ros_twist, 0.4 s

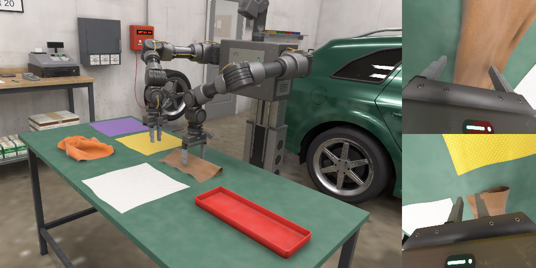R 550 -165 892, 0 5 -100, -100 0 0, 28. L 465 14 831, -1 0 -100, 100 0 -1, 98. Base. Camera 1383 981 1389, -67 -68 -31, -72 69 5

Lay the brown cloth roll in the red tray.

right_twist: {linear: {x: 0.001, y: 0.000, z: 0.001}, angular: {x: 0.00, y: 0.00, z: 0.00}}
right_gripper: {position: 0.028}
left_twist: {linear: {x: 0.000, y: -0.001, z: -0.025}, angular: {x: 0.00, y: 0.00, z: 0.00}}
left_gripper: {position: 0.098}
cmd_vel: {linear: {x: 0.000, y: 0.000}, angular: {z: 0.000}}
